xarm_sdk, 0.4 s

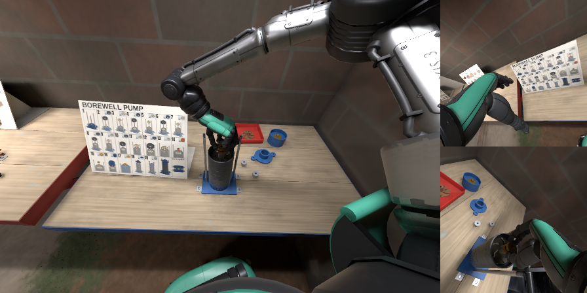R 431 -158 969, -10 0 -100, -39 -92 4, 21, tips 15 27 124, 24 64 125, 5 64 125, -10 42 56, -22 42 51. L 426 247 1210, 0 0 -100, -100 0 0, 96, tips 15 12 123, 21 -106 124, 4 -106 125, -13 -107 122, -28 -104 102. Base. Head -20 40. Camera 129 -29 1308, 64 -26 -72, -34 -94 4
right.set_servo_cartesian([430.7, -158.3, 969.3, 177.8, 5.1, -23.1])
right.set_gripper_position(190)
right.move_thumb(14.6, 27.3, 124.0)
right.move_index(24.0, 64.0, 125.0)
right.move_middle(5.4, 63.6, 124.9)
right.move_ring(-10.4, 42.5, 55.8)
right.move_little(-22.0, 41.6, 50.9)
left.set_servo_cartesian([426.1, 246.9, 1210.0, -179.8, 0.1, -89.9])
left.set_gripper_position(850)
left.move_thumb(15.1, 12.0, 123.1)
left.move_index(21.1, -105.7, 124.2)
left.move_middle(4.0, -106.2, 125.3)
left.move_ring(-12.5, -106.9, 121.5)
left.move_little(-28.1, -104.4, 102.2)
base.move(0.0, 0.0, 0.0)
head.move(-20.0, 40.1)

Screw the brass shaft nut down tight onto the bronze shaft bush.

right.set_servo_cartesian([430.4, -159.2, 969.5, 178.3, 5.1, 26.1])
right.set_gripper_position(229)
right.move_thumb(14.7, 26.3, 123.9)
right.move_index(24.0, 67.0, 125.0)
right.move_middle(5.5, 67.5, 124.8)
right.move_ring(-10.6, 42.7, 55.5)
right.move_little(-21.3, 40.7, 51.6)
left.set_servo_cartesian([425.6, 246.9, 1210.1, -179.8, 0.1, -89.9])
base.move(0.0, -0.1, 0.0)
